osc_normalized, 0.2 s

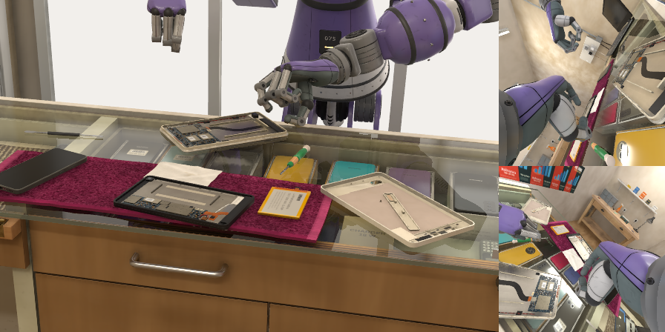R 634 -216 164, 1 0 -100, 94 34 1, 0, tips 17 38 106, 19 57 108, 7 43 74, -10 41 66. L 659 -24 66, 67 -20 -71, -35 77 -54, 16, tips 17 -25 106, 17 -68 107, 6 -44 74, -10 -40 66. Camera 1964 187 538, -90 -18 -39, -20 98 2

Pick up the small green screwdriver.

[0.000, 0.000, 0.000, 0.000, 0.000, 0.000, 1.00, 0.000, 0.000, 0.000, 0.000, 0.000, 0.000, 0.000, 0.000, 0.000, 0.000, 0.000, 0.000, 0.050, 0.044, -0.030, 0.143, 0.010, -0.160, 0.67, 0.000, 0.000, 0.000, 0.000, 0.000, 0.000, 0.000, 0.000, 0.000, 0.000, 0.000, 0.000]
